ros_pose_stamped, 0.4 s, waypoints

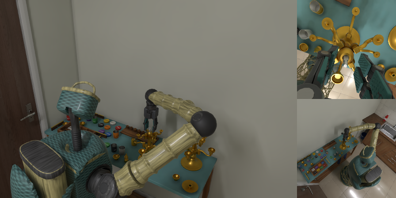R 572 -25 274, 0 0 -100, 29 -96 0, 44. Camera -463 -869 1174, 68 57 -46, 66 -75 4
pose: {position: {x: 0.5720, y: -0.0249, z: 0.2743}, orientation: {x: -0.989, y: -0.149, z: 0.000, w: 0.001}}
gripper: {position: 0.0437}

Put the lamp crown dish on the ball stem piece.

pose: {position: {x: 0.5690, y: -0.0822, z: 0.3201}, orientation: {x: -0.989, y: -0.148, z: 0.002, w: 0.000}}
gripper: {position: 0.0337}
